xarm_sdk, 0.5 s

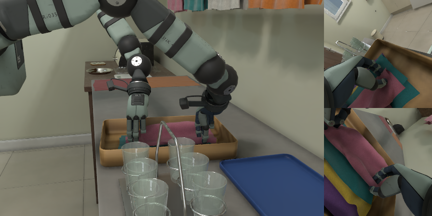R 576 -198 27, 0 -1 -100, 20 98 -1, 17, tips 13 25 104, 20 54 105, 5 53 105, -8 34 56. L 401 -141 25, -1 -1 -100, 27 96 -2, 17, tips 13 -24 104, 20 -54 105, 5 -52 106, -8 -34 55. Base. Camera 245 -889 342, 29 91 -29, 95 -30 0
right.set_servo_cartesian([576.0, -197.7, 26.8, -179.7, 0.0, 168.3])
right.set_gripper_position(174)
right.move_thumb(12.9, 24.8, 104.5)
right.move_index(19.8, 54.4, 105.1)
right.move_middle(5.3, 53.4, 105.4)
right.move_ring(-8.4, 33.9, 55.7)
left.set_servo_cartesian([400.7, -141.4, 25.0, -179.1, -0.3, 164.3])
left.set_gripper_position(174)
left.move_thumb(12.8, -23.8, 104.4)
left.move_index(19.8, -53.6, 105.4)
left.move_middle(5.3, -52.2, 105.6)
left.move_ring(-8.0, -33.9, 55.2)
base.move(0.0, 0.0, 0.0)

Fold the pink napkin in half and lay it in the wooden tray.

right.set_servo_cartesian([573.8, -205.3, 26.8, -179.7, 0.0, 168.3])
right.set_gripper_position(8)
right.move_thumb(13.0, 32.3, 104.5)
right.move_index(19.8, 45.8, 105.2)
right.move_middle(5.3, 42.9, 105.5)
right.move_ring(-8.4, 33.1, 55.7)
left.set_servo_cartesian([398.3, -148.4, 25.6, -179.1, -0.3, 164.3])
left.set_gripper_position(0)
left.move_thumb(12.8, -32.2, 104.5)
left.move_index(19.9, -43.2, 105.6)
left.move_middle(5.3, -40.8, 105.8)
left.move_ring(-8.0, -33.8, 55.3)
base.move(0.0, 0.1, 0.0)
